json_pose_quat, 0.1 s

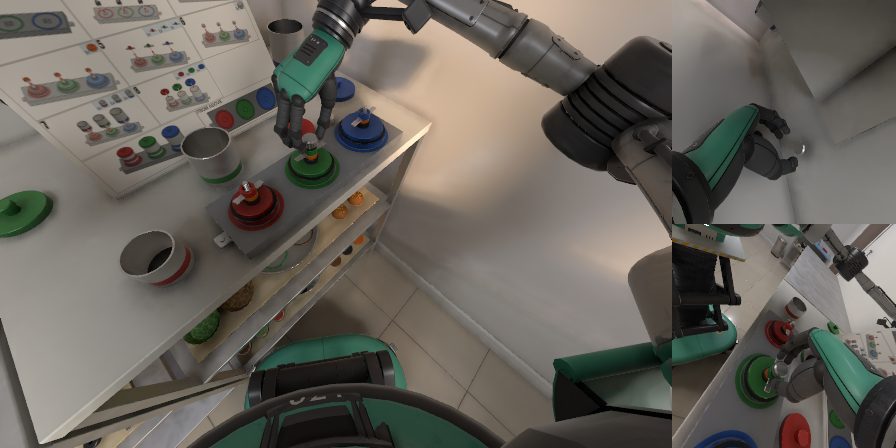R 500 -19 94, -5 6 -100, -60 80 8, 32, tips 15 24 124, 24 70 125, 6 70 125, -10 41 65, -21 40 59. L 684 481 50, 16 14 -98, -70 72 -1, 38, tips 15 -20 124, 23 -73 125, 6 -73 125, -10 -40 66, -22 -39 60. Base. Camera 181 -11 354, 49 -10 -87, -14 -99 3
{"right": {"position": [0.500, -0.019, 0.094], "rotation": [0.012, 0.316, -0.948, -0.036], "gripper": 0.032, "thumb": [0.015, 0.024, 0.124], "index": [0.024, 0.070, 0.125], "middle": [0.006, 0.070, 0.125], "ring": [-0.010, 0.041, 0.065], "little": [-0.021, 0.040, 0.059]}, "left": {"position": [0.684, 0.481, 0.050], "rotation": [0.101, -0.374, 0.921, 0.037], "gripper": 0.038, "thumb": [0.015, -0.020, 0.124], "index": [0.023, -0.073, 0.125], "middle": [0.006, -0.073, 0.125], "ring": [-0.010, -0.040, 0.066], "little": [-0.022, -0.039, 0.060]}, "base": [0.000, 0.000, 0.000]}

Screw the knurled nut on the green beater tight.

{"right": {"rotation": [0.021, 0.499, -0.866, -0.029], "thumb": [0.015, 0.023, 0.124], "ring": [-0.010, 0.040, 0.066], "little": [-0.021, 0.039, 0.060]}, "left": {"position": [0.684, 0.481, 0.049], "rotation": [0.100, -0.374, 0.921, 0.037], "index": [0.023, -0.074, 0.125], "middle": [0.006, -0.074, 0.125], "ring": [-0.009, -0.040, 0.066], "little": [-0.021, -0.038, 0.060]}}
